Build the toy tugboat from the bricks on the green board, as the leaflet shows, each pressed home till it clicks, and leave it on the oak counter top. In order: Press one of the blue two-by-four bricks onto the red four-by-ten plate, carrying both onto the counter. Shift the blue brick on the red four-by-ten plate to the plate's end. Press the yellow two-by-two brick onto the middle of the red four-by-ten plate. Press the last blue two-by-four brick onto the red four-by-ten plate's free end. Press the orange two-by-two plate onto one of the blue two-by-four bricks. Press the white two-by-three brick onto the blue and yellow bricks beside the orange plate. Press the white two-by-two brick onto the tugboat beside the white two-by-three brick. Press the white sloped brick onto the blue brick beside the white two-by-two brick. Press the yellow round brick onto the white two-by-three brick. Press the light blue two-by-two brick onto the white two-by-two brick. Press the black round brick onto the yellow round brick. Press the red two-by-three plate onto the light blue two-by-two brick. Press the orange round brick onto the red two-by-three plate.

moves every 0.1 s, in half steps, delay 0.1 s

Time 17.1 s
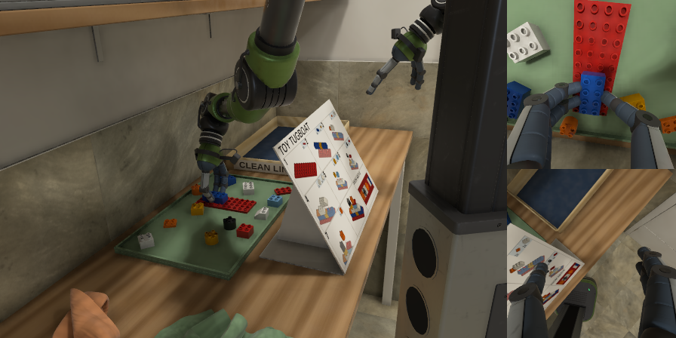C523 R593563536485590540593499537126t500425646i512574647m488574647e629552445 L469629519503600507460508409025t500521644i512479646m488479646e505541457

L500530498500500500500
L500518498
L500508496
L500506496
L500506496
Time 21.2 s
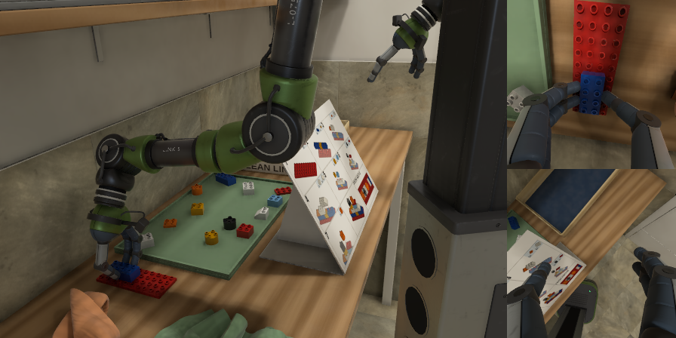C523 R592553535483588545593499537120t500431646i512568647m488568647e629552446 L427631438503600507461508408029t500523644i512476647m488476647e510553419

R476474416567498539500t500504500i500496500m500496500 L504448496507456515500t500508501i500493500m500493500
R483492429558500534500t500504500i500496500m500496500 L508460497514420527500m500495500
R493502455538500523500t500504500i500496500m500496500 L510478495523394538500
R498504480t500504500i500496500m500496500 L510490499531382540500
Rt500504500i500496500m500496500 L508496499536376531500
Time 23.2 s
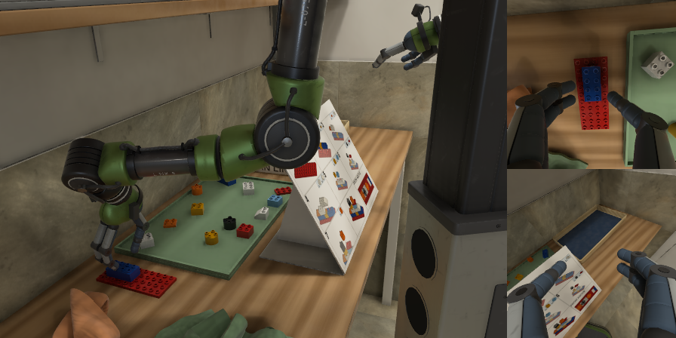C523 R587545522465556575592506539073t500454646i512545647m488545647e635552410 L429623437486599505550502587045t500532645i512469647m488470647e513553414

Rt500505500i500495500m500495500
Rt500505500i500495500m500495500 L502498498
Rt500505500i500495500m500495500
Rt500505500i500495500m500495500
Rt500505500i500495500m500495500
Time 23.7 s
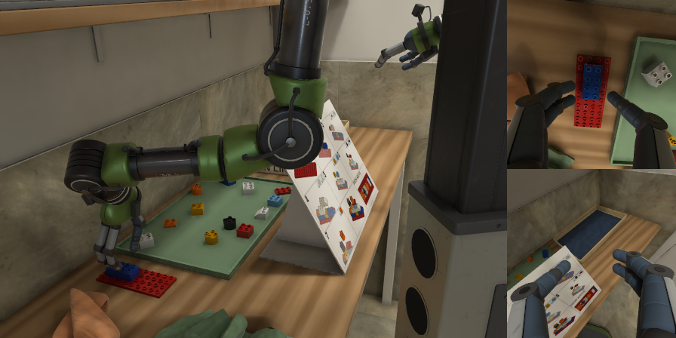C523 R587545522465556575592506539060t500461646i512538647m488538647e635552410 L429623437488599505540501592045t500532645i512469647m488470647e514553414

Rt500505500i500495500m500495500
R504500498t500505500i500495500m500495500 L504498498
Rt500506500i500495500m500495500
Rt500506500i500494500m500494500
Rt500506500i500494500m500494500
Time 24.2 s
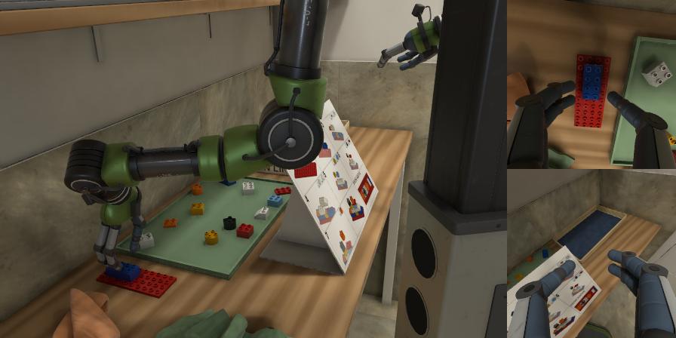C523 R587545522465556575592506539046t500468646i512531647m488531647e635552410 L429623437488599505540501592045t500532645i512469647m488470647e514553414

Rt500506500i500494500m500494500
Rt500506500i500494500m500494500
Rt500506500i500494500m500494500
Rt500506500i500494500m500494500
R504498498t500506500i500494500m500494500 L502498502
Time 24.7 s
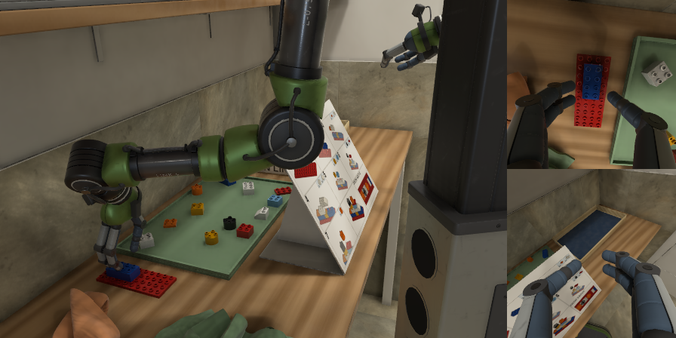C523 R587546522465556575592506539028t500477646i512523647m488523647e635552410 L429623437488599505540501591045t500532645i512469647m488470647e514554414

Rt500506500i500494500m500494500 L502498504 B500500502
Rt500506500i500494500m500494500 L503498508 B499500504
Rt500506500i500494500m500494500 L505498512500502500500 B499500505
Rt500506500i500494500m500494500 L507500517 B499501506
Rt500506500i500494500m500494500 L508498521502504500500 B498501507
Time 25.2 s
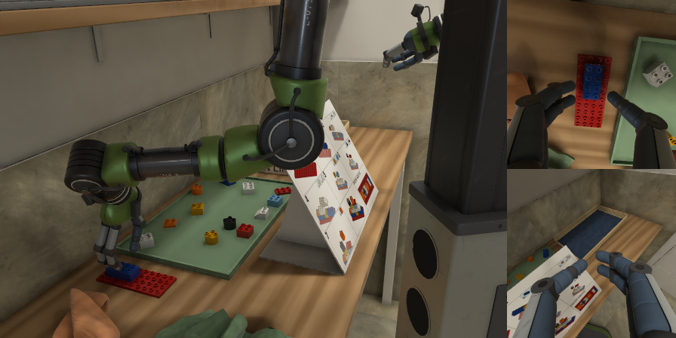C523 R586545522464556574592506540011t500486646i512514647m488514647e635552411 L429623437488599504540501592045t500532645i512469647m488470647e514554413

Rt500506500i500494500m500494500 L510500527502504500500 B498501509
Rt500505499i500494499m500494499 L511498529502506500500 B498501510
Rt500504498 L513498533500506500500 B498502511
Rt500512494i500490496m500490496 L512498538500506500500 B497502512
Rt500520489i500484492m500484492 L513500542500506500500 B497502513
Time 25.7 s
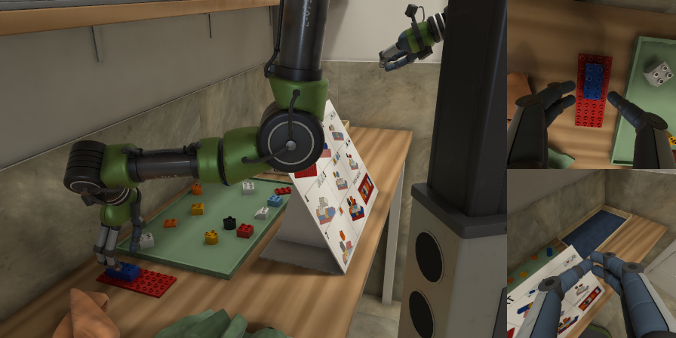C523 R582545521462556573590506543000t500494645i512506647m488506647e634552411 L429623436488599505540500592045t500532645i512469647m488470647e514554411

Rt500524485i500481489m500481489 L514500546500506500500 B497502515
Rt500516491i500487493m500487493 L518498549500508500500 B496502516
Rt500509495i500492496m500492496 L516498553500508500500 B496502517
Rt500502499i500498499m500498499 L519498556502510500500 B496502517
Rt500497501i500502501m500502501 L520498560502510500500 B496502518
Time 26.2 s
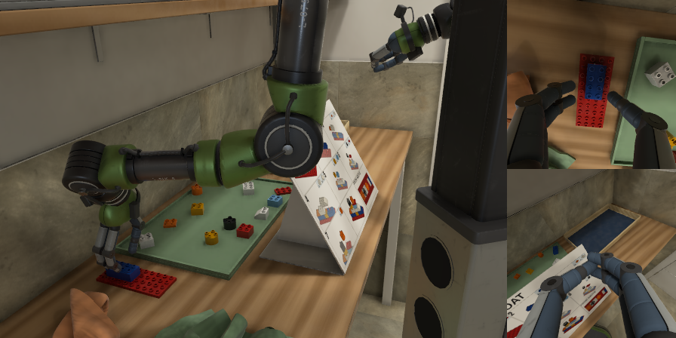C523 R574545519458556571588506547000t500500643i512503645m488503645e632552412 L429623436488599504539501592045t500532645i512469647m488470647e513554406

Rt500497501 L521498563502510500500 B495502520
L522498565500510500500 B495503521
L523498566500510500500 B496503522
L521498569500512500500 B496503522
L521500573502512500500 B495503523
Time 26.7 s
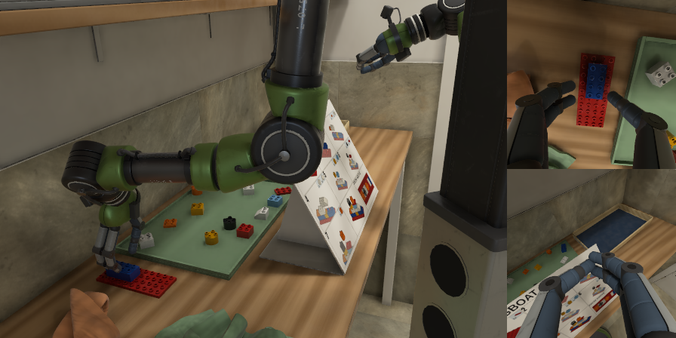C523 R565545516453556568584506554000t500497644i512505646m488505646e630552414 L429623435488599504539501592045t500532645i512469647m488470647e512554400

L523498577502512501500 B494503523
L526498578502512501500 B494503524
L527498577502514501500 B495503524
L527498580500514500500 B495503525
L525498582500514500500 B494503525
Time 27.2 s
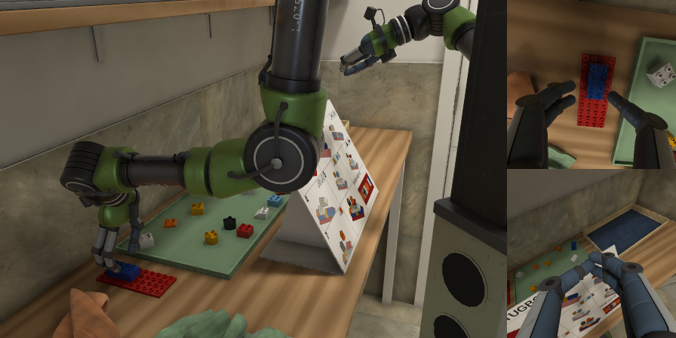C523 R555545512448556564580506560000t500496644i512505646m488505646e628552415 L429623435488599504539501592045t500532645i512469647m488470647e510554392

L527498584500512500500 B494503526
L528498584502512501500 B494503526
Rt500500501 L529498583503514499500 B494503526
Rt500501500 L527498583503514499500 B494503526
L526498584503514499500 B494504526
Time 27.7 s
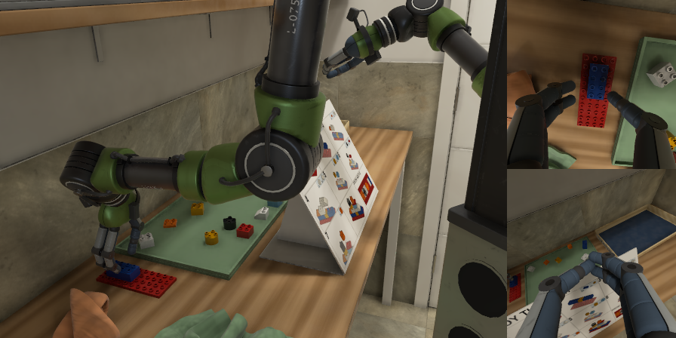C523 R543545505441556558573506568000t500497644i512505646m488505646e625552416 L429623435488599504539501592045t500532645i512469647m488470647e508553385

Ri500499500m500499500 L526498585500514500500 B494504526
L527498585500514500500 B494503526
L527498584500514500500 B495503526
L528498583502514501500 B495503526
L528498585502514501500 B495503525
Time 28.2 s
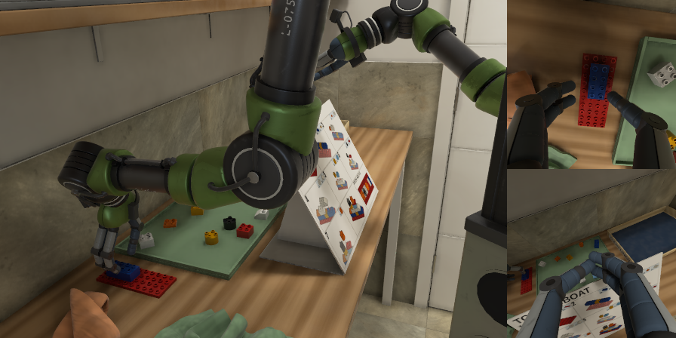C523 R533545499437556553567506574000t500497644i512505646m488505646e622552417 L428623435488599504539501592045t500532645i512469647m488470647e505553379

L526500583502512501500 B494503525
L525498581500512500500 B494503524
L527498577501512498500 B494503524
L524496576501512498500 B495503523
L525498576501512498500 B495503523
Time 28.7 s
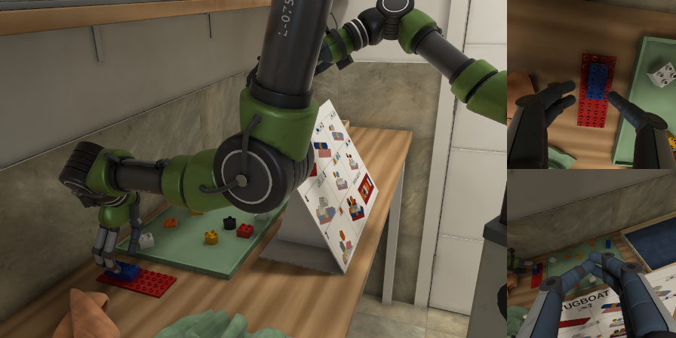C523 R522545490432556547560506580000t500497644i512505646m488505646e620552418 L429623435488599504539501592045t500532645i512469647m488470647e503552374

L524498574502512501500 B495503522
L522498571502512501500 B495503522
L522498567502510501500 B496503521
L520498565500510500500 B496502520
L519498562500510500500 B496502518
